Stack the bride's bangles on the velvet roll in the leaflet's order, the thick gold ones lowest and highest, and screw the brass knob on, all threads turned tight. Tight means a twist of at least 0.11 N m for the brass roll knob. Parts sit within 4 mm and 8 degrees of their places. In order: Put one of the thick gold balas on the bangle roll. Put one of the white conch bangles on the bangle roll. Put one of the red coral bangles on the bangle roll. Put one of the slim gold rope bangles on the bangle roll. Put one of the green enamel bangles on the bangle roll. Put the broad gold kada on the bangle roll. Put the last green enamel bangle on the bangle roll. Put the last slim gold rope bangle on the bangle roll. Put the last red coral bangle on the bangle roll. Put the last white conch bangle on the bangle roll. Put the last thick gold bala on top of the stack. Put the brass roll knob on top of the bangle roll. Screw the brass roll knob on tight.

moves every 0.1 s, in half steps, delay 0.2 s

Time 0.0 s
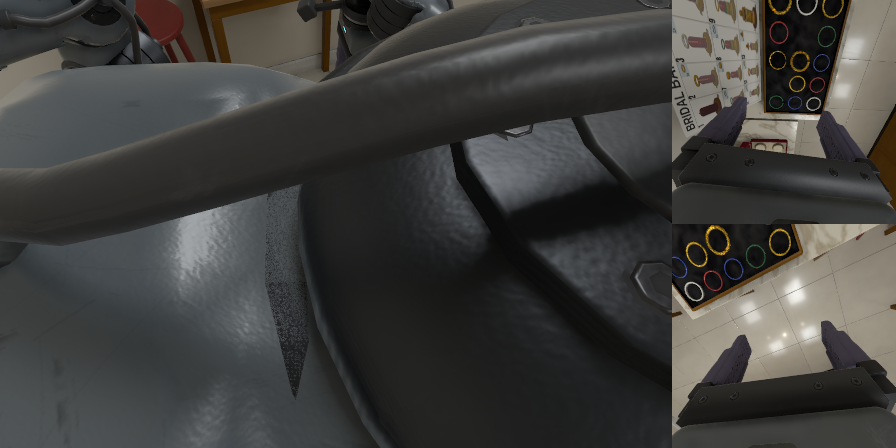C560 R515626398492600497478501598094e587591345 L459616327502600504594497533094e429526261

hold
B500499502
B500497506
B500494511
B500491517
B501488524
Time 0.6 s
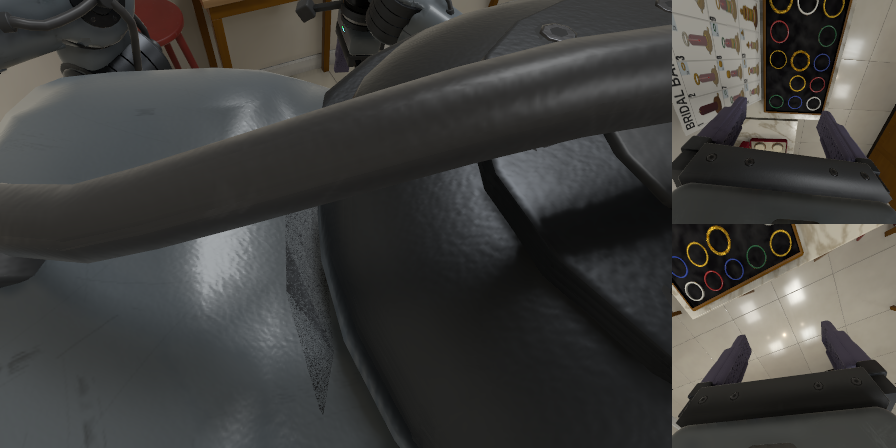C560 R514626398492600497477501597094e587591346 L460616326502600504594497535094e431526259

B501485530
B501482535
B501479540
B502477545
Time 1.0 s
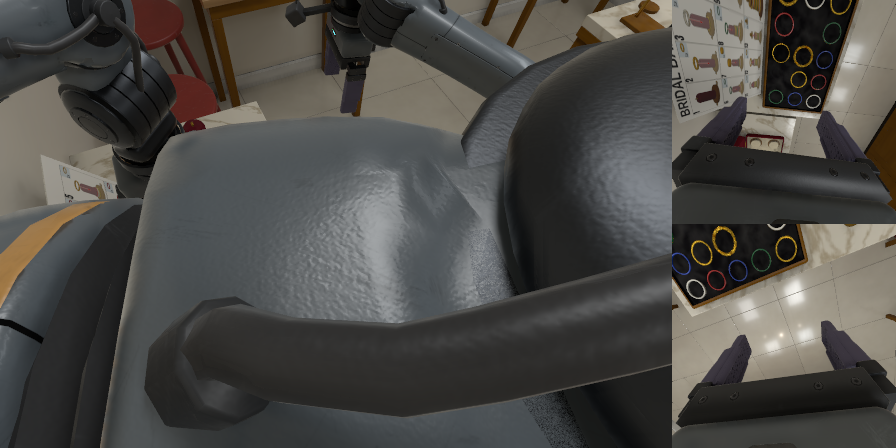C560 R509626395492600496468501595094e586591350 L461616319502600504590497543094e439526250

B502474550
B502472554
B503470559
B503468563
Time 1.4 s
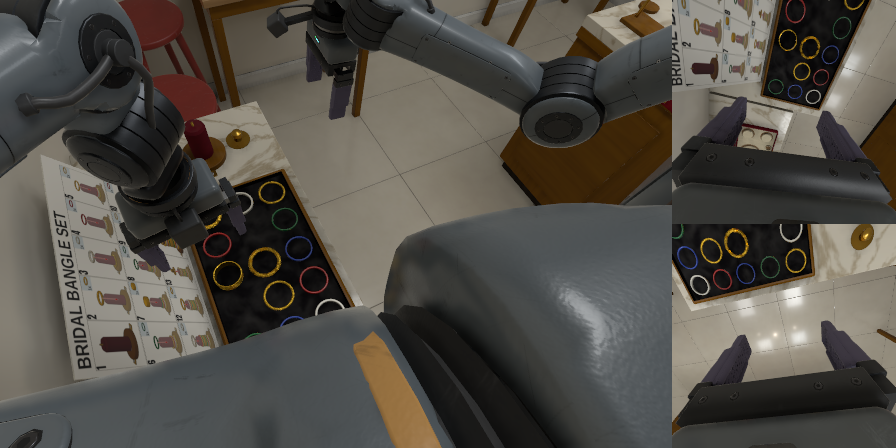C560 R502626390493600495454501589094e585591357 L466616308501600505583497556094e454526236

B503465567
B503463571
B504462574
B505461576
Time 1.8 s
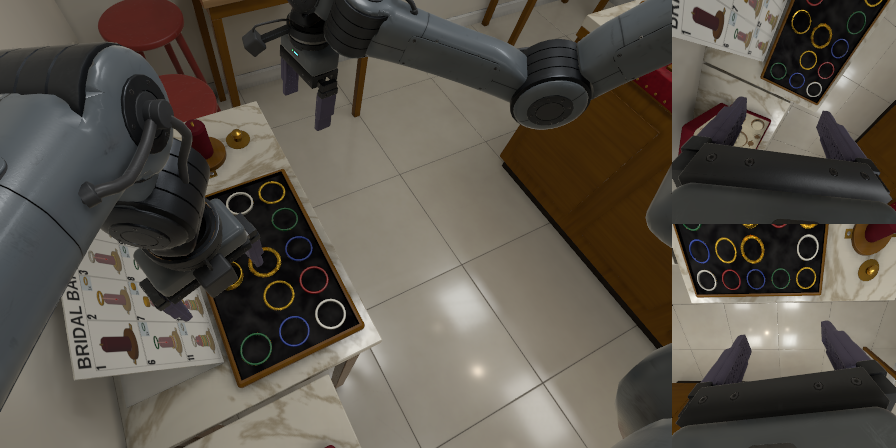C560 R493626382494600494437501578094e581591366 L475616294500600505570497572094e478526221

B505460578
B504459581
B504458583
B505457584
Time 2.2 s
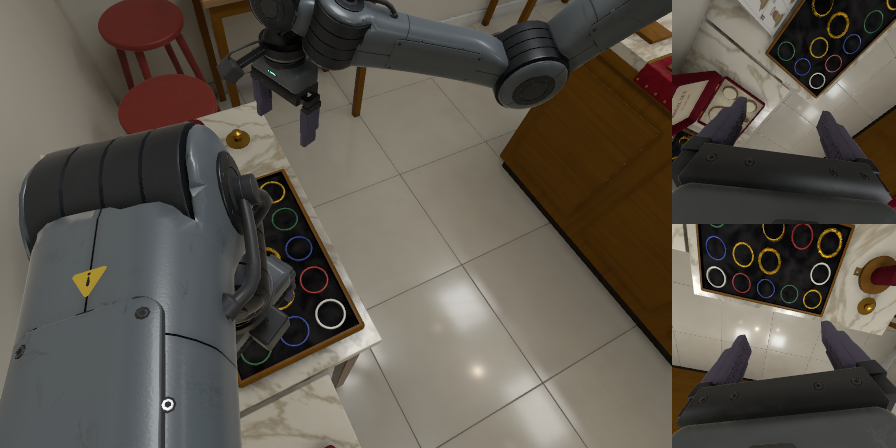C560 R485626370496600493421501561094e574591376 L489616280499600505551497586094e509526210

B505457584
B505457584
B504457585
B504457585
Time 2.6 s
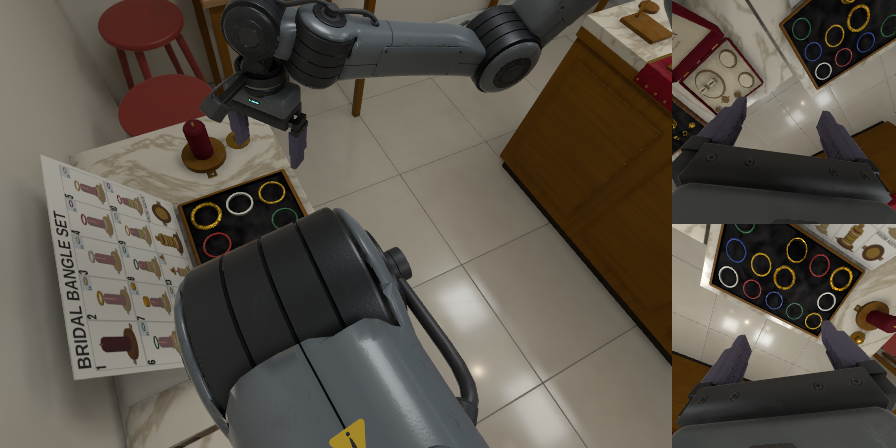C560 R481626355498600492408501538094e565591384 L507616269498600504527497596094e544526206

B505457584
B505458582
B504459580
B504460578
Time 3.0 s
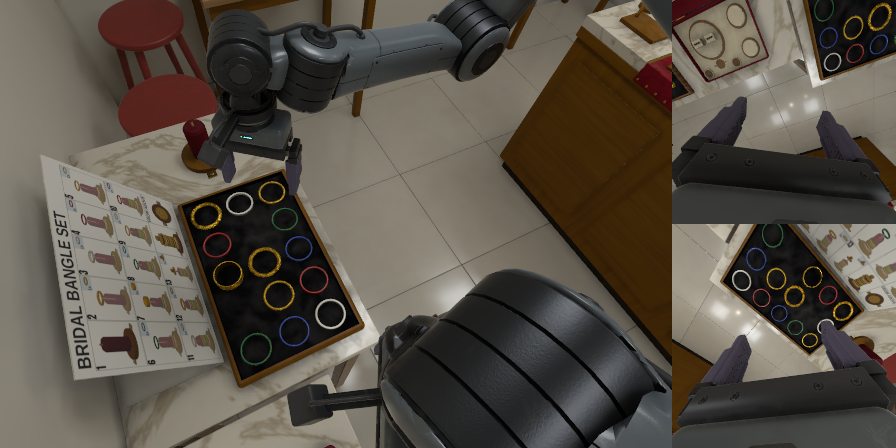C560 R480626340500600492401501513094e554591389 L527616263497600503501497600094e579526212

B504461576
B504462573
B503464570
B503466566
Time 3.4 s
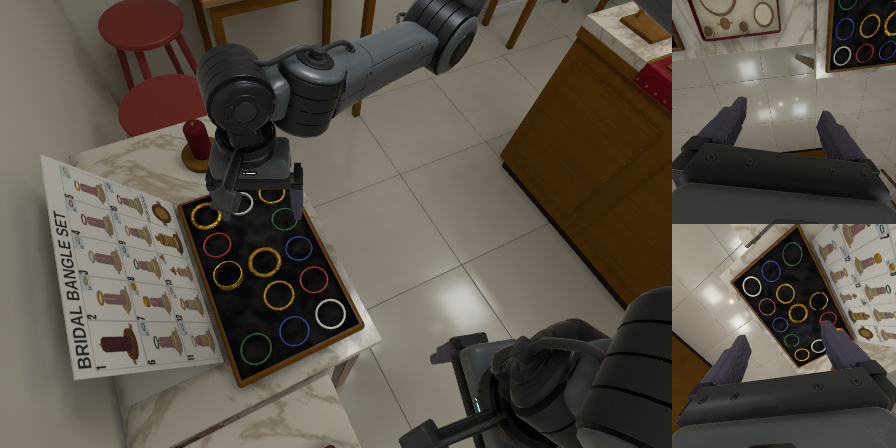C560 R482626326502600492401501490094e543591391 L546616263496600502478497597094e609526225

B503468563
B503470559
B502472554
B502475549
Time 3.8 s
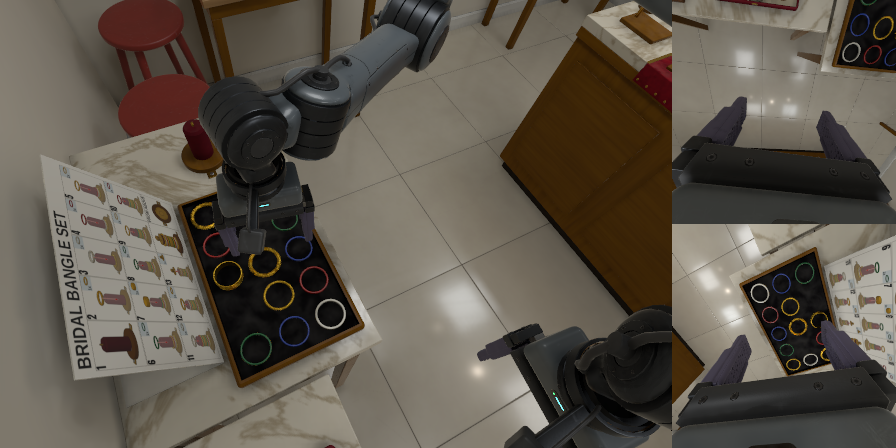C560 R487626315504600493404501471094e534591391 L562616266495600502460497591094e631526241

B502477544
B502480539
B501483534
B500486529
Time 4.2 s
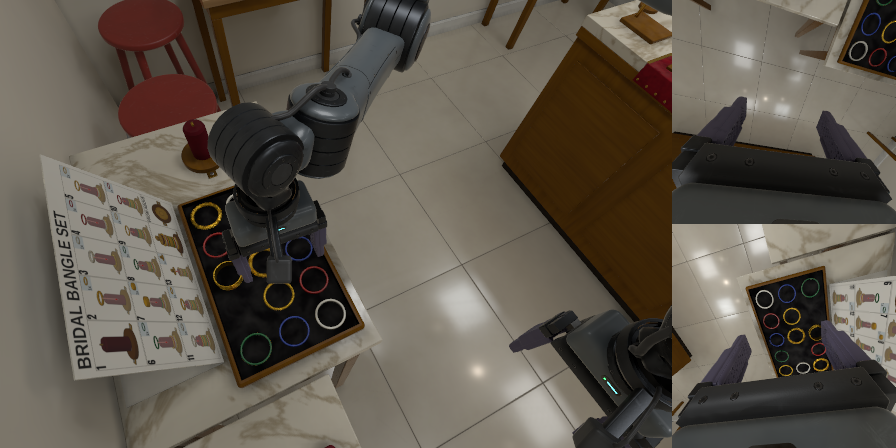C560 R491626308505600493409501458094e528591390 L572616270495600501447497585094e644526254

B500488523
B501491517
B501494511
hold
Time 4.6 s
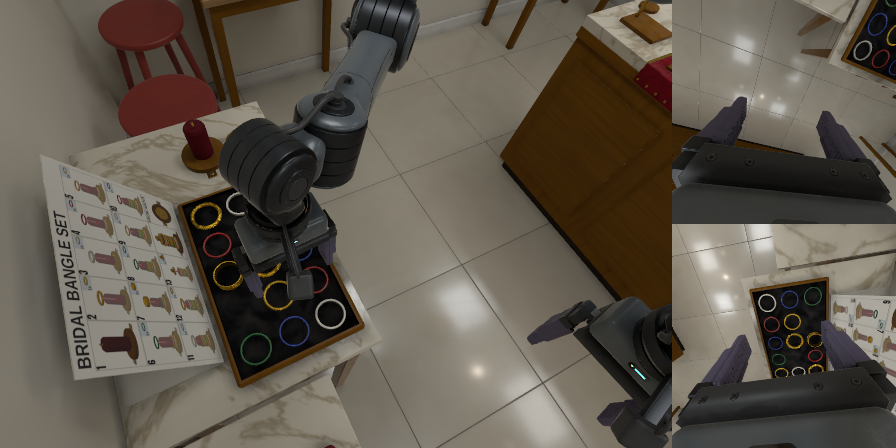C560 R494626305505600493413501451094e524591389 L578616272495600501441497581094e650526262

hold
hold
hold
hold
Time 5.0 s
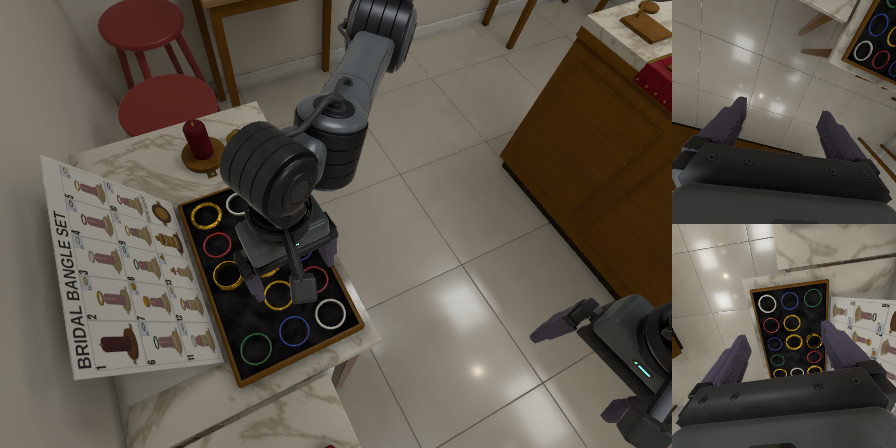C560 R494626304505600493413501451094e524591389 L579616272495600501441497580094e651526263

R500504500 L500504500
R500514500e500514500 L500514500e500514500
R500528500e500530500 L500528500e500530500
R500540502e500540500 L500540502e500540500
R500548500e502542500 L500548500e500542500
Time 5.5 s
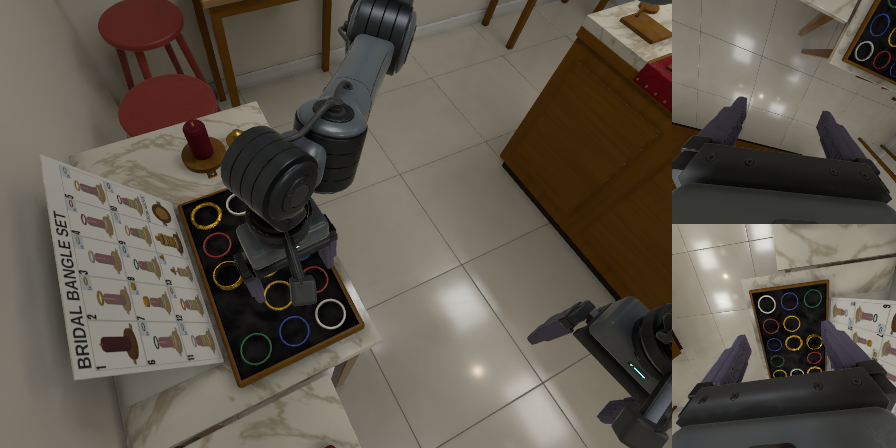C560 R494630304505600493413501451094e524594389 L579620272495600501441497580094e651530263

R500550500e502542501 L500550500e500544500
R500544500e502540500 L500544500e500542500
R500540500e500540500 L500540500e500540500
R500540500e500540500 L500538500e500540500
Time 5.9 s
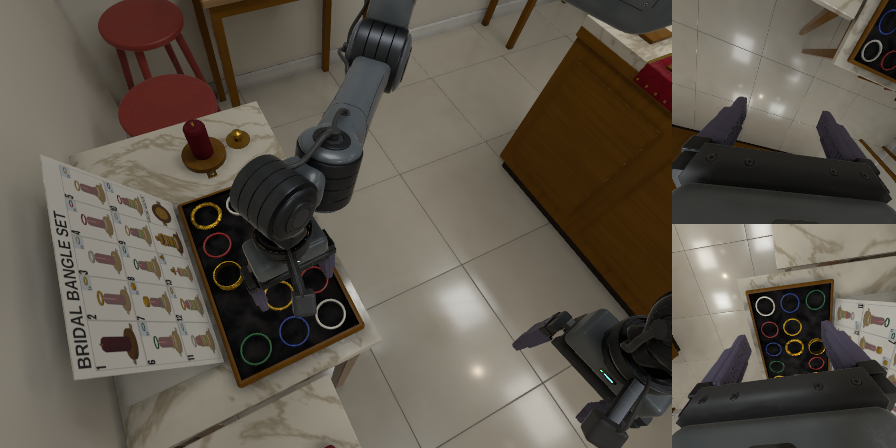C560 R494641304505600493413501451094e524603389 L578631272495600501441497580094e650539263

R500540500e500540500 L500540500e500540500
R500538500e498540500 L500538500e502538500
R500540500e500542500 L500540500e500540500
R500540500e500542500 L502540500e502542500
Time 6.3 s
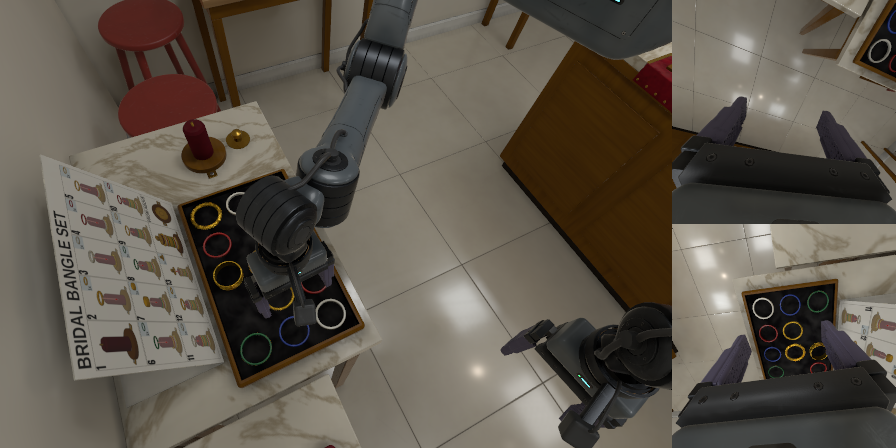C560 R494649304505600493413501451094e524612389 L578639272495600501441497580094e650548263

R500542500e500542500 L500542500e500542500
R500542500e500542500 L500542500e500542500
R500540500e500542500 L500540500e500542500
R500536500e498540500 L500536500e502540500
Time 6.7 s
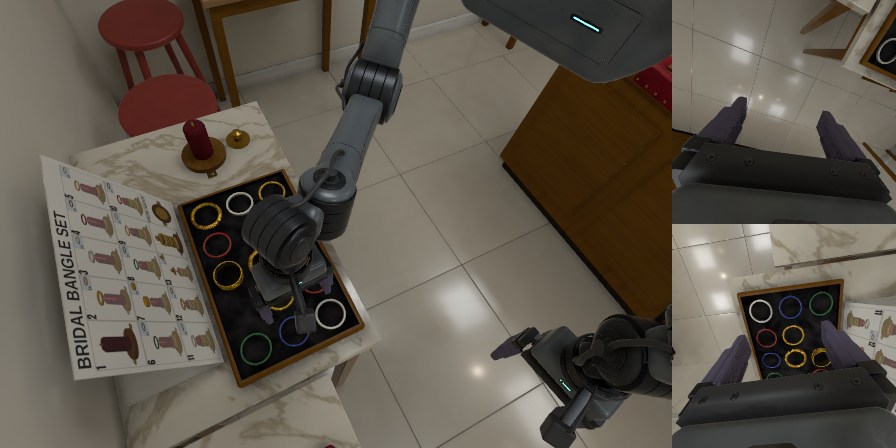C560 R494658304505600493413501451094e524622389 L578648272495600501441497580094e650557263

R500528500e496538499 L500528500e502536500
R500514500e496524499 L500514500e502522500
hold
hold
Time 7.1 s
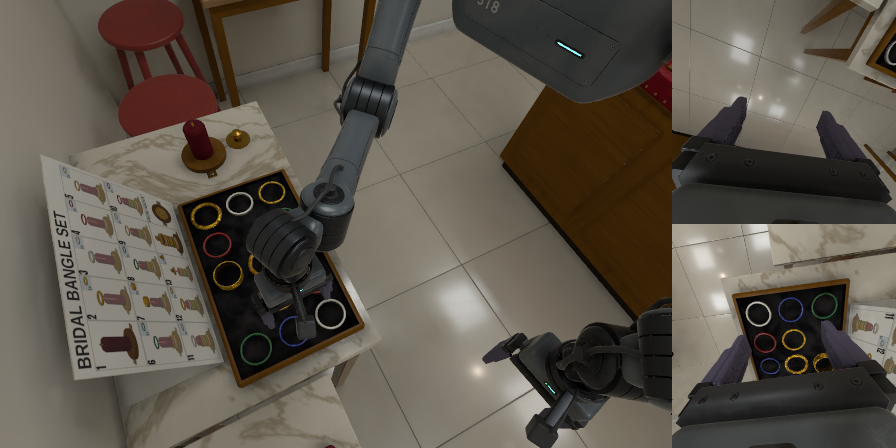C560 R495664305505600493413501451094e524629389 L579654273495600501441497580094e651564263

hold
L500504500
R500502500
E493499
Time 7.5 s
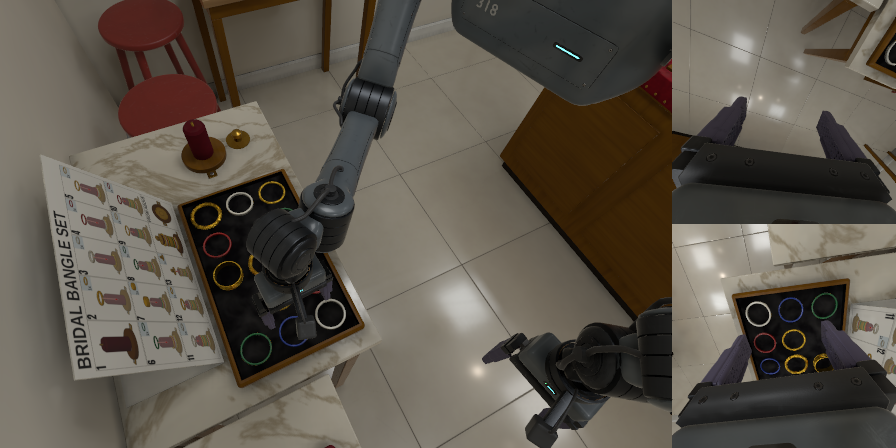C560 R494664304505600493413501451094e524629389 L579654272495600501441497580094e651564263

E472498
E440495
E407493
E380490
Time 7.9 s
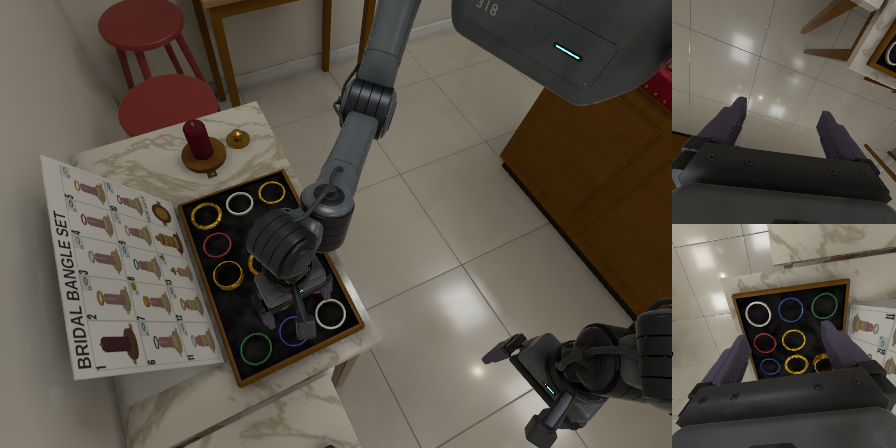C560 R494664304505600493413501451094e524629389 L579654272495600501441497580094e651564263

E363489
E359489
E368490
E390491
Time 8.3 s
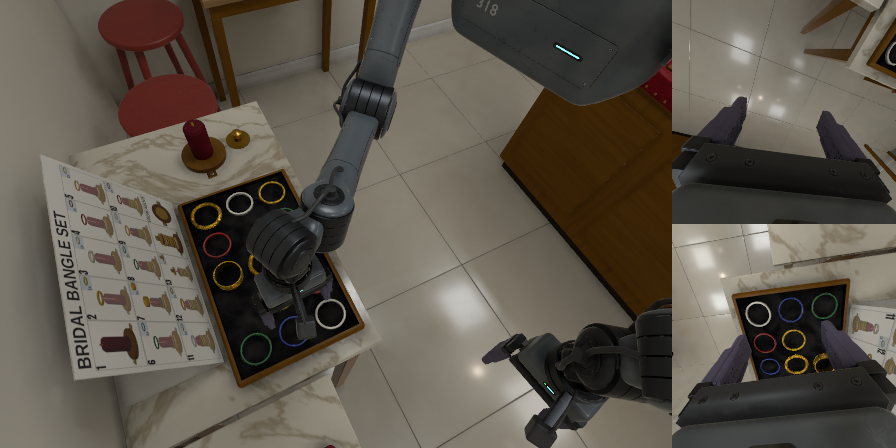C560 R494664304505600493413501451094e524629389 L579654272495600501441497580094e651564263

E422494
hold
hold
hold
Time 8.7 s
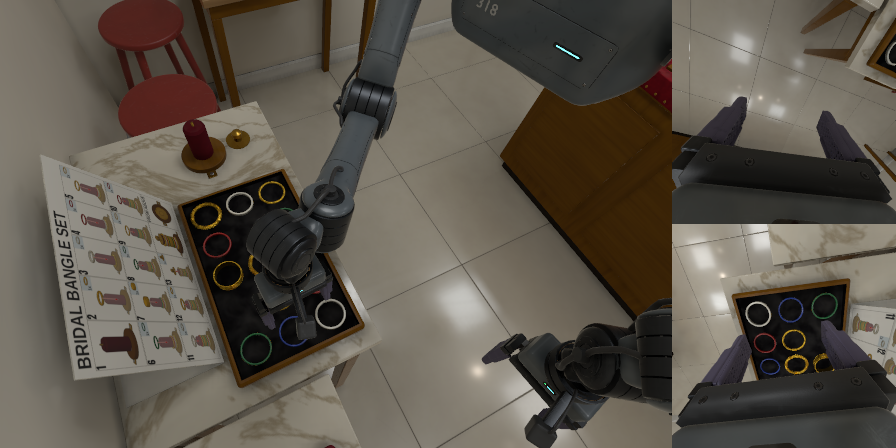C560 R494664304505600493413501451094e524629389 L579654272495600501441497580094e651564263

hold
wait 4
R496500501499498502500
R487502501498494506500
R477504502497488510500
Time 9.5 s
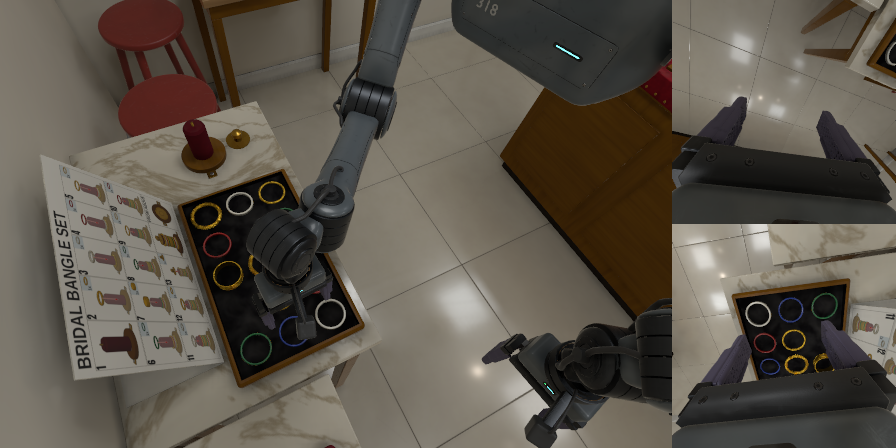C560 R494664304505600493413501451094e524629389 L579654272495600501441497580094e651564263

R466504503496482515500
R455504505497478520500
R447504506498472524500
R438502506496466530500
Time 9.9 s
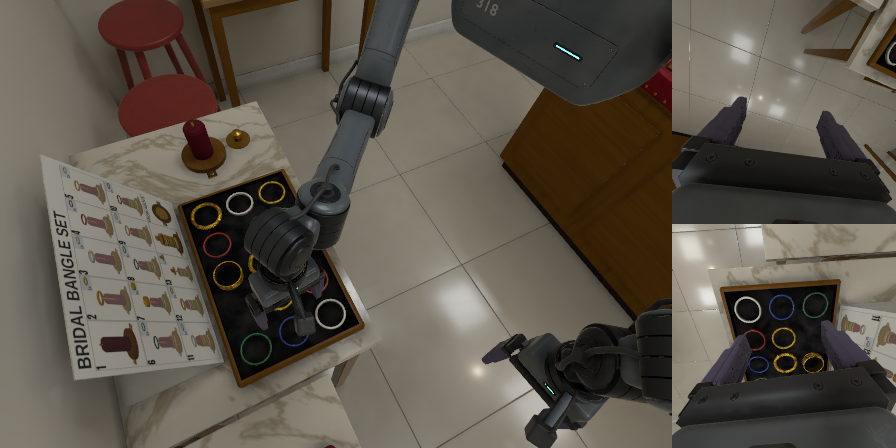C560 R488665305497600491419492442094e521630392 L579654272495600501441497580094e651564263

R431502509497460534500
R427500512502454538500
R423496510506450541500e455500538
R420492512507444545500e454498542
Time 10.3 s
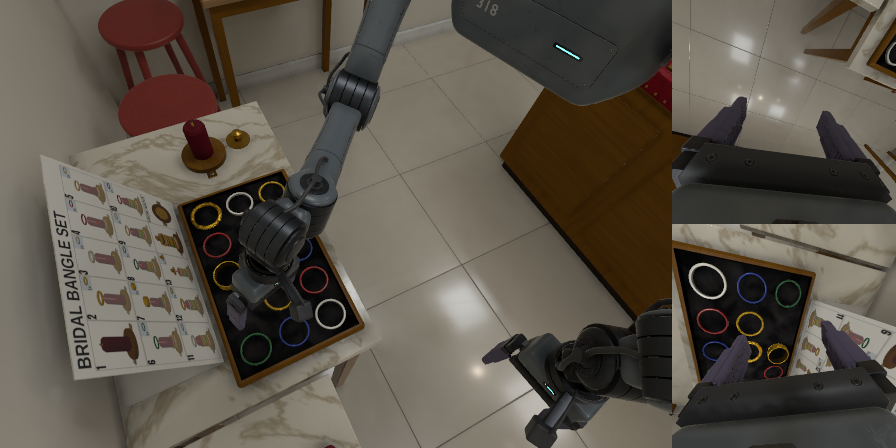C560 R474665307476596486442475422094e513631399 L579655272495600501441497580094e651564263

R422488512512440549500e454498550
R424488515517436552500e450496555
R426486513523432554500e449492559
R436484516529430555500e451488561
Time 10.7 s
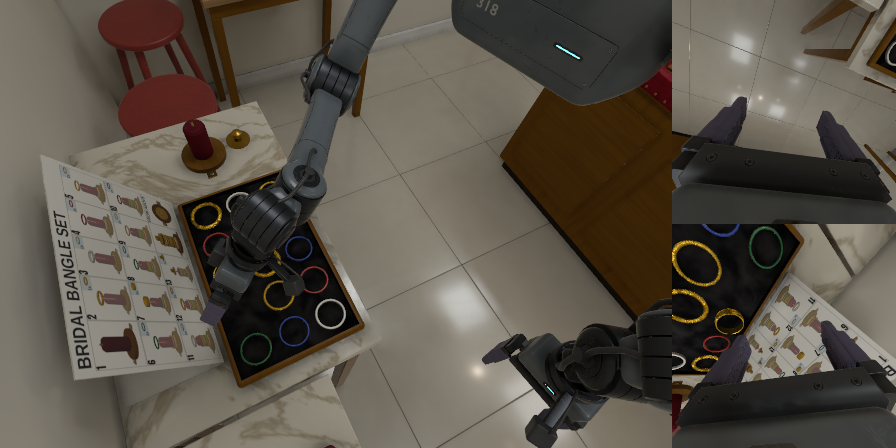C560 R455663310449583476499471404094e502631410 L579655272495600501441497580094e651564263

R444486516533428556500e451484561
R450490516538428558500e452480562
R456492517542428559500e455476560
R464496517547428558500e460474558
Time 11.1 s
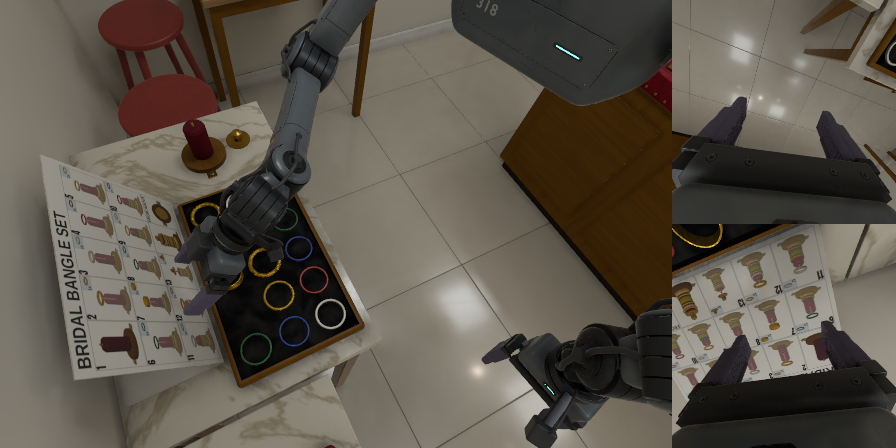C560 R443660313435567463550501413094e492627423 L579654272495600501441497580094e651564263

R470500519549430558500e462470556
R476504520551432559500e463468552 L500500500
R479510525552434559500e466468551
R482514530552436559500e470466552
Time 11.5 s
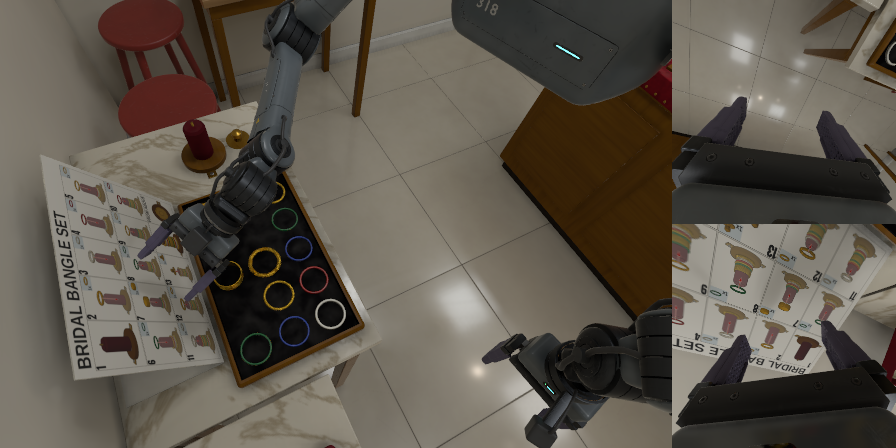C560 R435660317433551447572560466094e483621435 L579654272495600501441497580094e651564263

R482516535553436558500e472464551
R486520538553438558500e475462549
R491524543551440557500e479462548
R493524548548440554500e481460547
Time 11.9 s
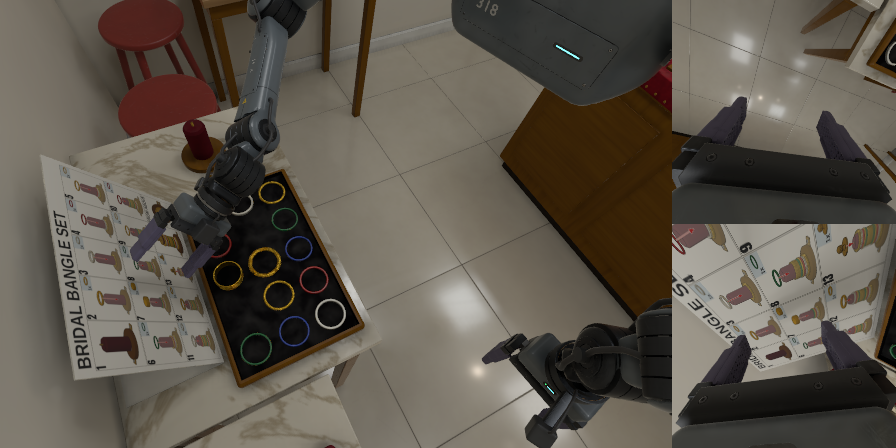C560 R432663323439547436545587520094e477613446 L579654272495600501441497580094e651564263

R494524552546442552500e483460547
R495528557544444551500e486462544
R499528560541446548500e489462543
R500526564538448545500e491460541
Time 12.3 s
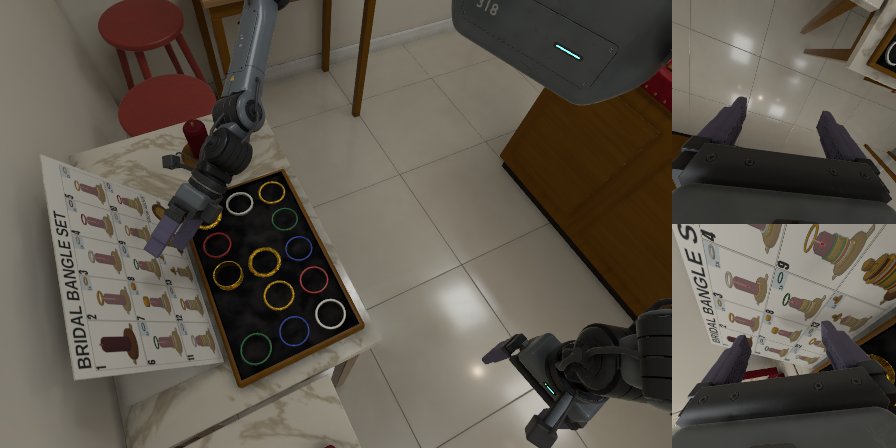C560 R430668334450548428491579560094e473604456 L578655272495600501441497580094e651564263

R500524564534450542500e494462540
R501524565531452537500
R503522565528456534500
R504518563525458531500
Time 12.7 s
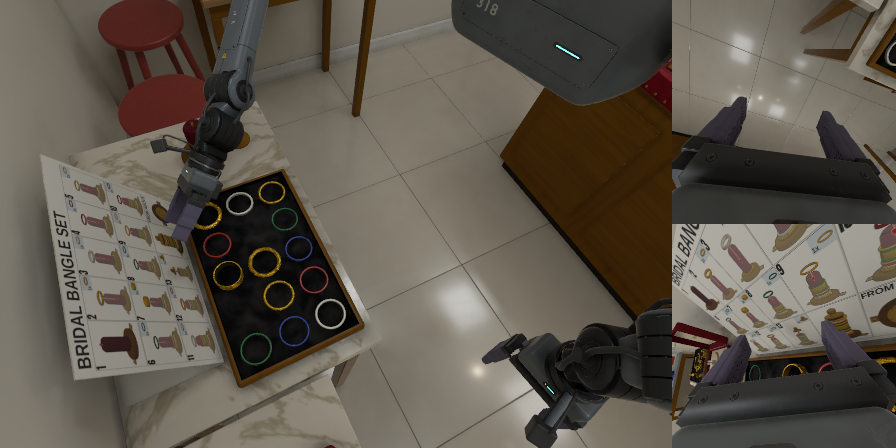C560 R431674348461554425443550565094e471596465 L579655272495600501441497580094e651564263

R507516560521462528500
R506514555518466525500
R507512552517468521500
R504508547514472518500
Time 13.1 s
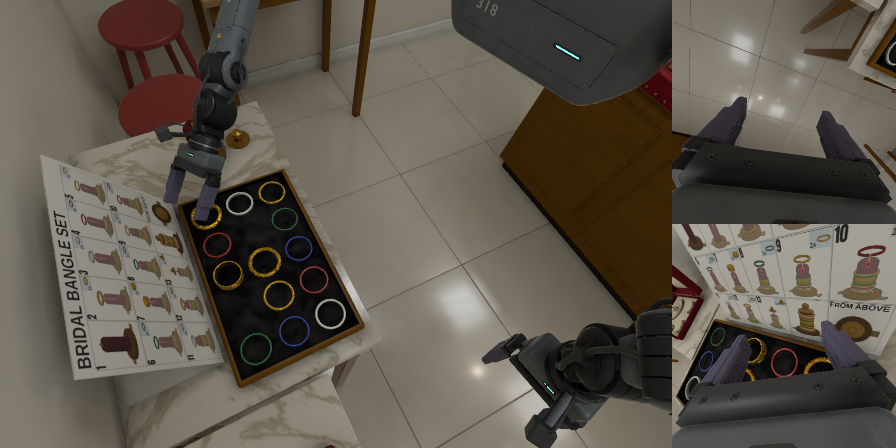C560 R432678362471559425416522550094e472589472 L578654272495600501441497580094e651564263

R506508541510476515500
R505506535509480513500
R503504526508484510500
R501504519504490507500
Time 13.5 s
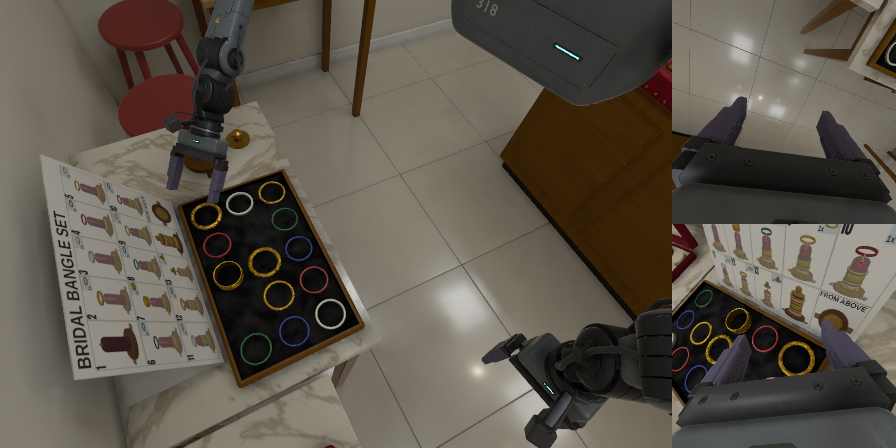C560 R433680372478563426406506533094e472585476 L579654272495600501441497580094e651564263

R503504513503494503500
hold
hold
hold
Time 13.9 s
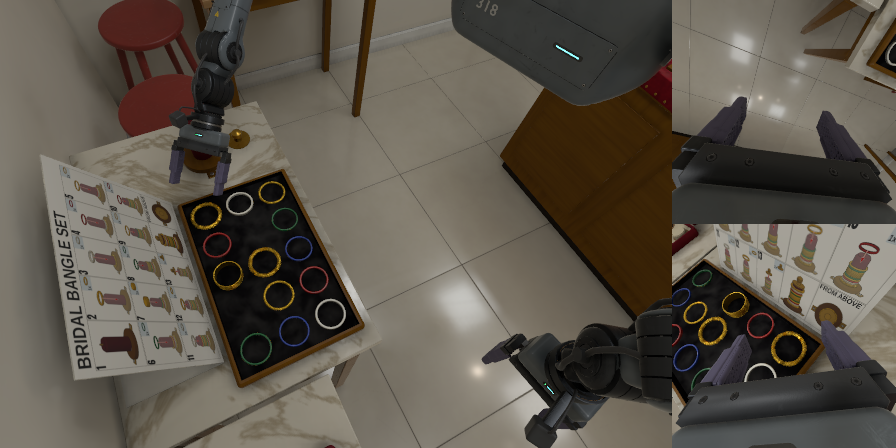C560 R434681376480565427404500526094e472584477 L579654272495600501441497580094e651564263

R499512496500500500489
R498528491
R500544485
R500554484499500502500
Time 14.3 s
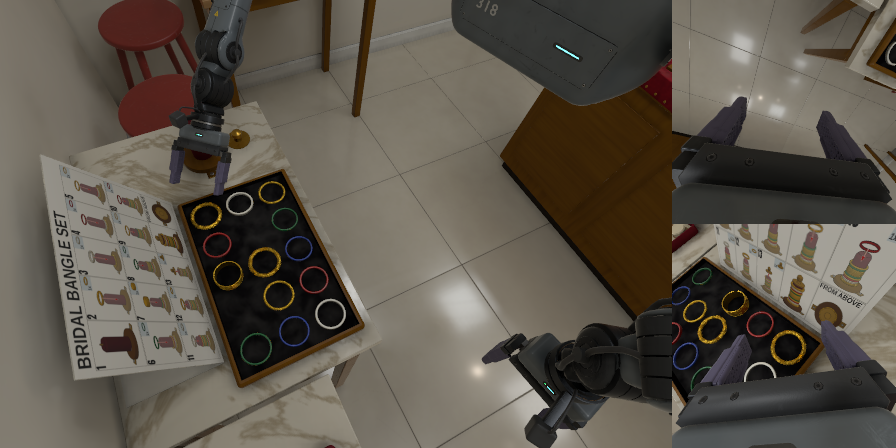C560 R433682375480565427404500526094e472586475 L578654272495600501441497580094e651564263

R501558482
R500560484
R499554487
R500546494
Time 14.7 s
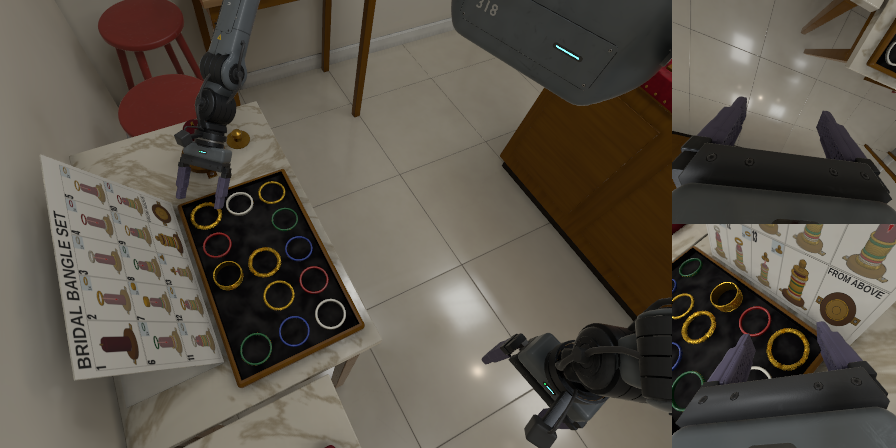C560 R433694371480565426403500526083e472595468 L579654272495600501441497580094e651564263

R501534498
R498520499
hold
R502504501
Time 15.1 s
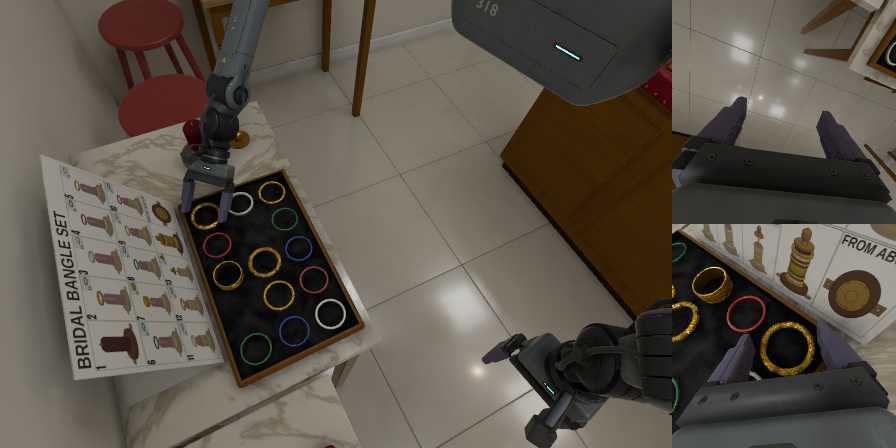C560 R433703370480565426403500526083e473601464 L579654272495600501441497580094e651564263

hold
hold
R501504502502500499487
hold
hold
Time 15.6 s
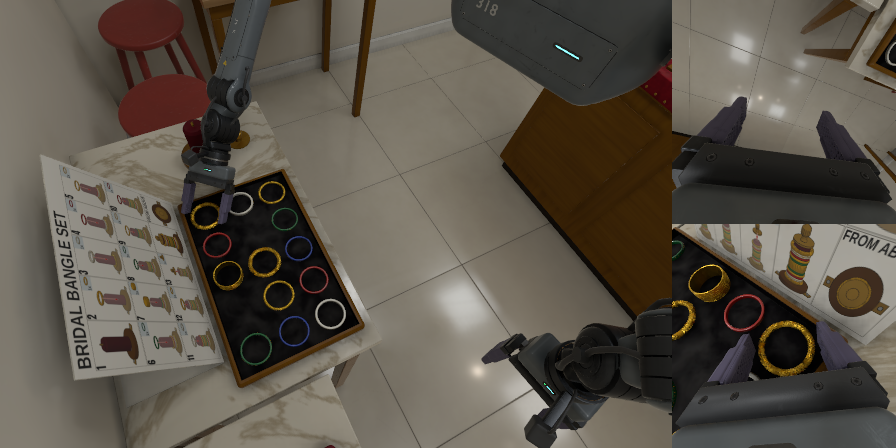C560 R433703370479564426404499526083e473601464 L578654272495600501441497580094e651564263

hold
R500504500501500498500
hold
R502496501
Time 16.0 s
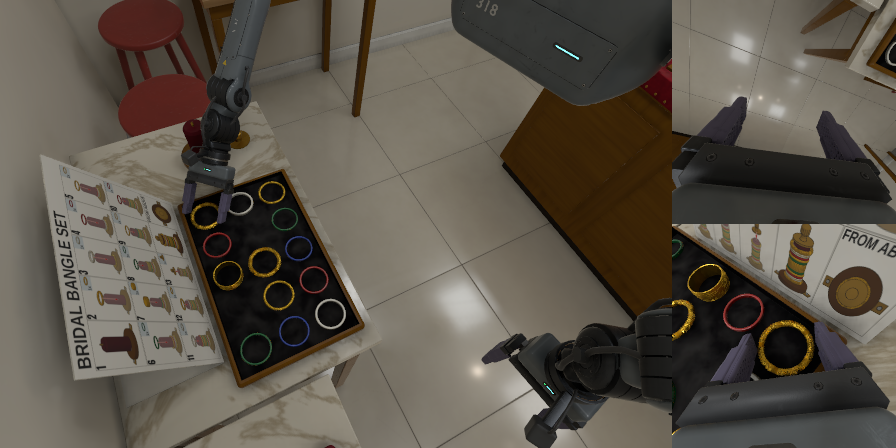C560 R433704370479565427404499526075e473601464 L578654272495600501441497580094e651564263

R502486501500500500495
R499464504500502500500
R495442511500508500500
R491428525500518500500
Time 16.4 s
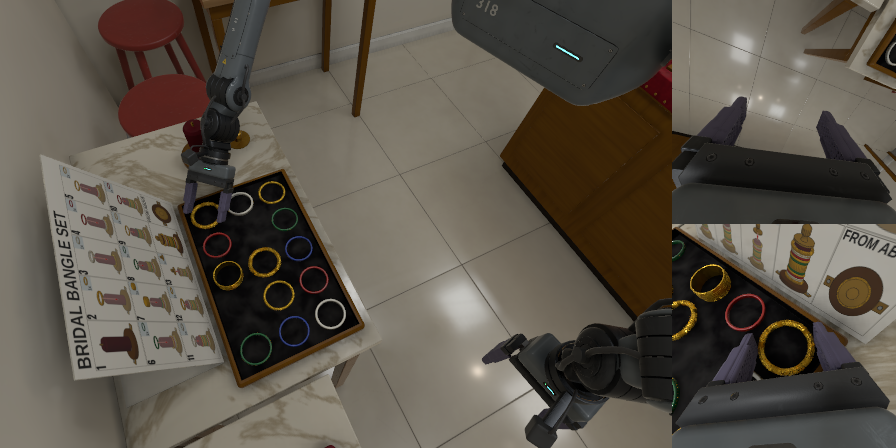C560 R433702370480565427404500527075e473598466 L579654272495600501441497580094e651564263

R489426543500526500500
R486432552500532500500
R485440556500536500500
R488448555498536499500
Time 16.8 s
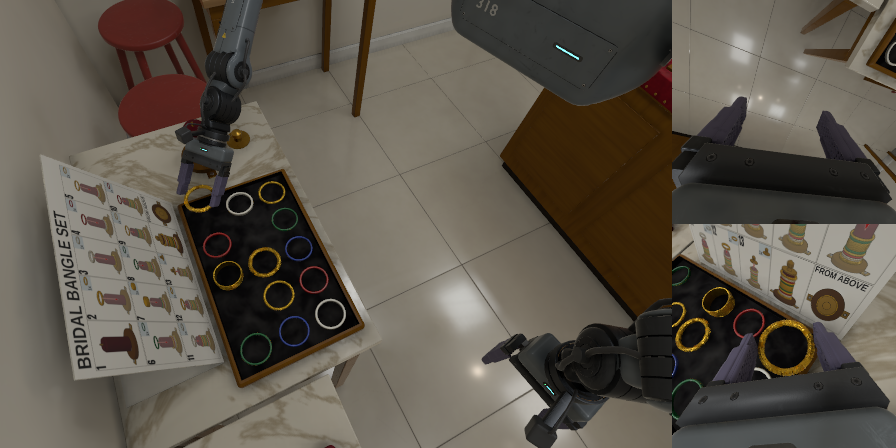C560 R431686377468565431409499541075e474587477 L579654272495600501441497580094e651564263

R488454555498536499500
R485460558500536500500
R484464560500534500500
R484470566500534500500
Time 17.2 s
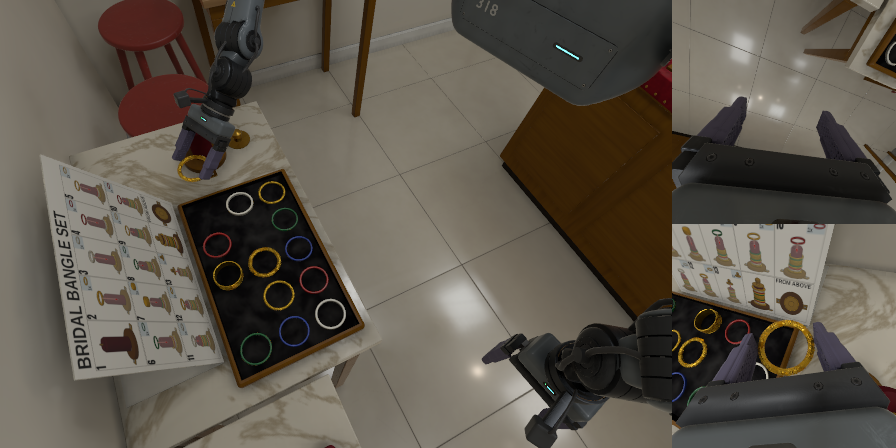C560 R428675390451565442424500565075e476577486 L579654272495600501441497580094e651564263

R483476572500536500500
R481484578499534502500
R480490582501532502500
R484496574500526500500
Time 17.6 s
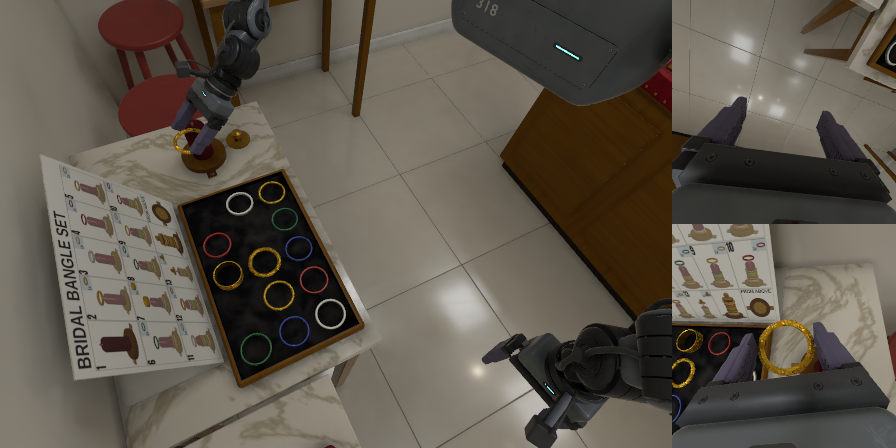C560 R425669405437565457444500583075e479569491 L579654272495600501441497580094e651564263

R488500555500516500500
R491502533500508500500
hold
R499500502
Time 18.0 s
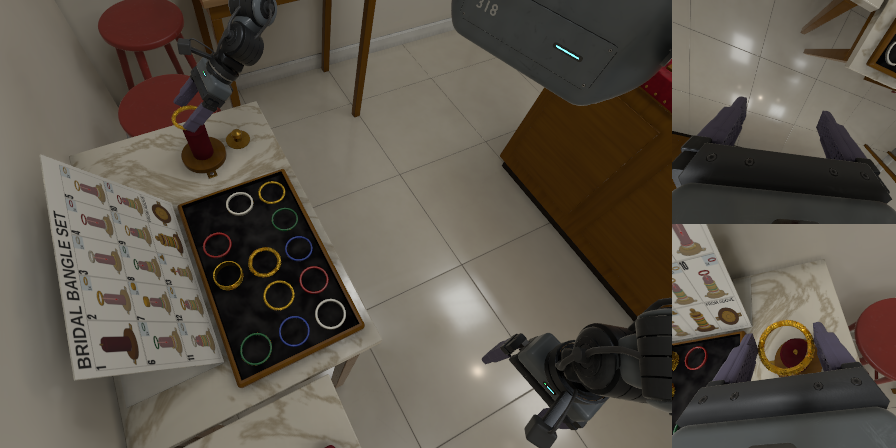C560 R422668419431565468458500591075e481565493 L579654272495600501441497580094e651564263

hold
hold
R500518500
R502536501
R502552499
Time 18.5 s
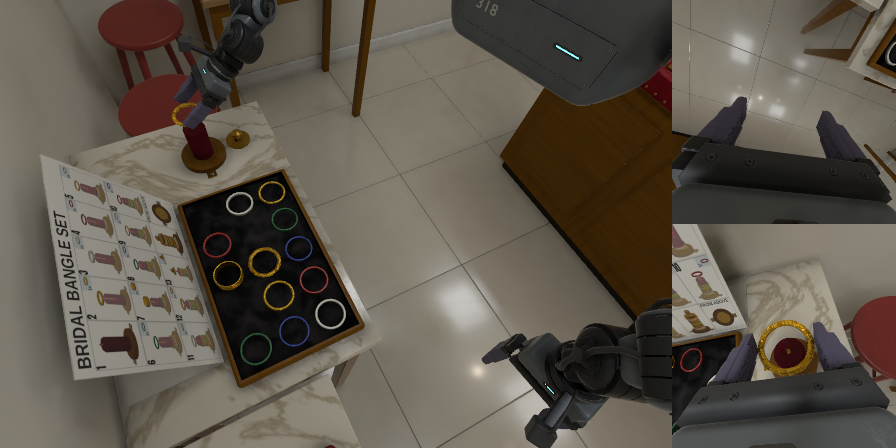C560 R421668420431565468458500591075e480566493 L579654272495600501441497580094e651564263

R500562500
R500576500
R502586501
R502586501e493566465
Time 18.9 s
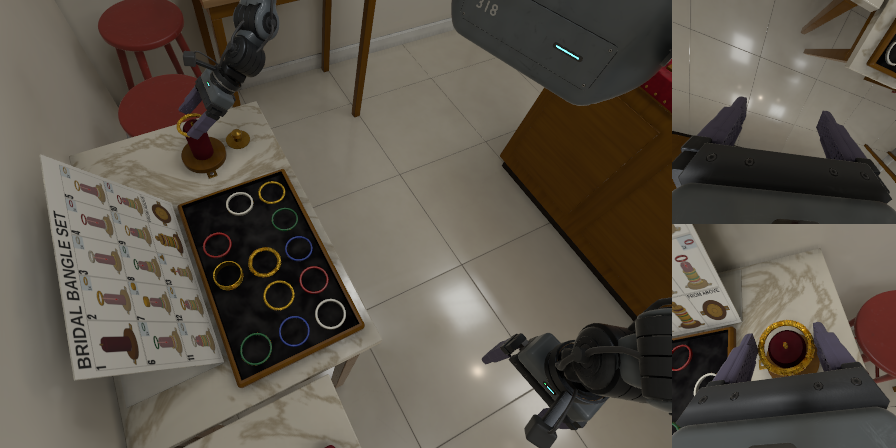C560 R421681420431565468458500591075e479577489 L579654272495600501441497580094e651564263

R500576500
R498554499
R502534501
R499514502
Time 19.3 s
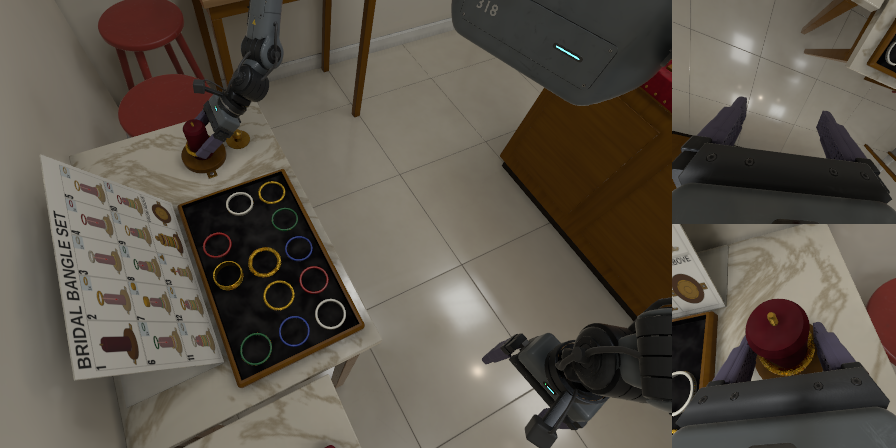C560 R421699420431565468458500591075e478589482 L579654272495600501441497580094e651564263

hold
R500500500
hold
R500500500500500500510
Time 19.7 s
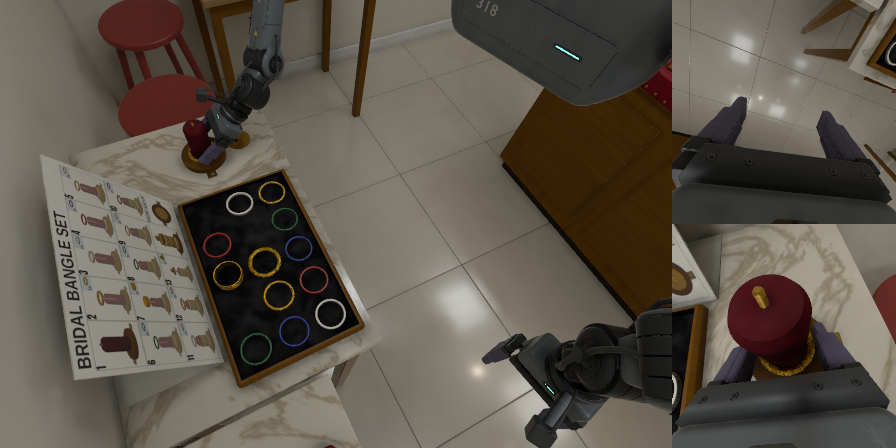C560 R422702420431565468458500591075e478591481 L579654272495600501441497580094e651564263

hold
hold
hold
hold
hold
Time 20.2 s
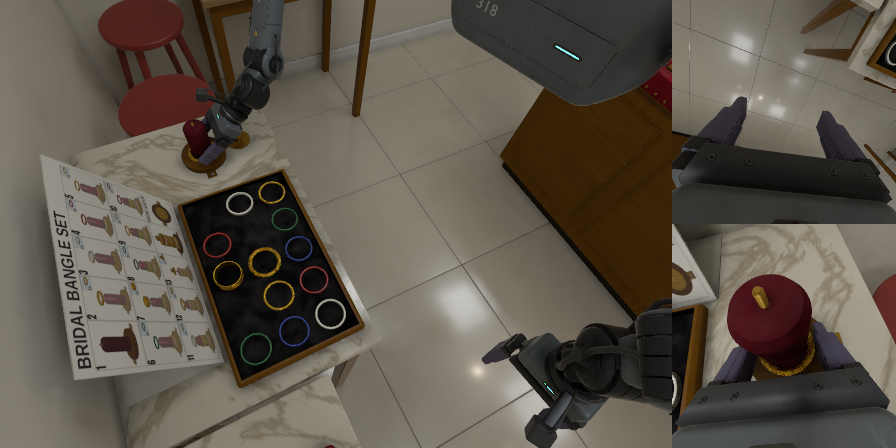C560 R421702420431565468458500591085e478591481 L579654272495600501441497580094e651564263

R504498501
R513490506
R526480511
R548466515500494500500
